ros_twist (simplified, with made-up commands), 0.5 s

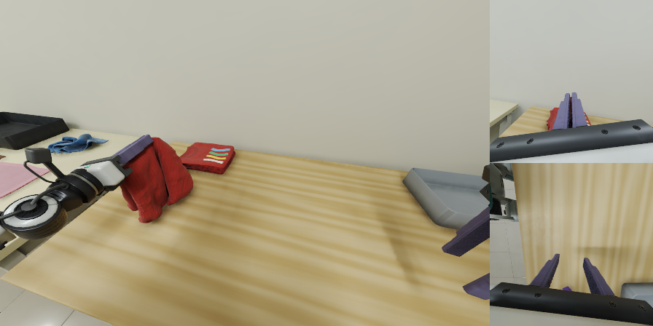R 376 -320 141, 0 0 -100, 99 -15 0, 60. L 498 403 235, 100 -2 6, -4 -94 33, 5. Base. Head 14 36. Camera 155 22 460, 79 20 -58, 25 -97 0

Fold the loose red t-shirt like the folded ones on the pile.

right_twist: {linear: {x: 0.000, y: 0.000, z: 0.000}, angular: {x: 0.00, y: 0.00, z: 0.00}}
right_gripper: {position: 0.060}
left_twist: {linear: {x: 0.001, y: -0.094, z: -0.061}, angular: {x: 0.19, y: 0.09, z: -0.06}}
left_gripper: {position: 0.000}
cmd_vel: {linear: {x: 0.000, y: 0.000}, angular: {z: 0.000}}
head: {pan: 0.00, tilt: 0.00}
